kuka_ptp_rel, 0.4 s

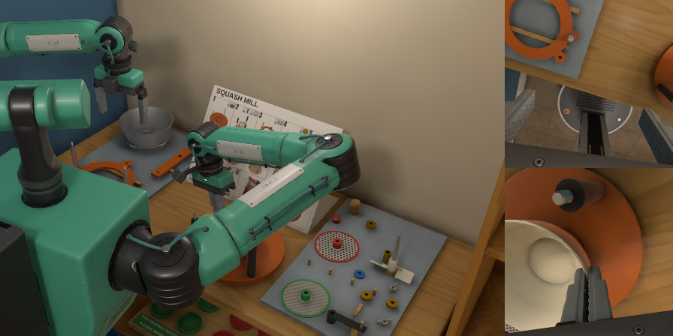R joints 103 29 -109 111 -82 87 -83, 498 -123 95, -7 -21 -97, 30 93 -23, 2. L joints 120 38 -92 110 -63 97 -107, 482 138 328, 0 0 -100, 0 -100 0, 110. Torso joints 621. Base. Camera -575 -683 1108, 74 33 -58, 42 -91 3

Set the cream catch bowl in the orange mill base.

R: PTP_REL {A1 -1.14, A2 -0.21, A3 -0.59, A4 -0.13, A5 -1.25, A6 -0.79, A7 0.31}
R: GRIP(0.0)
